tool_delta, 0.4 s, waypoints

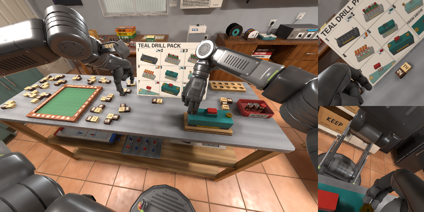R 136 350 304, 0 100 0, -47 0 -88, 16, tips 15 29 124, 24 61 125, 7 60 125, -10 43 56, -22 42 51. L -135 247 344, 0 100 0, -31 0 -95, 39, tips 15 -9 124, 15 -83 125, 7 -43 74, -10 -40 66, -22 -39 60. Base. Head 18 40. Camera 418, -3 73 68, 100 4 0

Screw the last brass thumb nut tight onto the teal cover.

R500501508500500500486t501514496i498491497m499494497r500499500l500500501 L499500500501500501501t500500500i500501500m500500500r500500500l500500500 B500500500
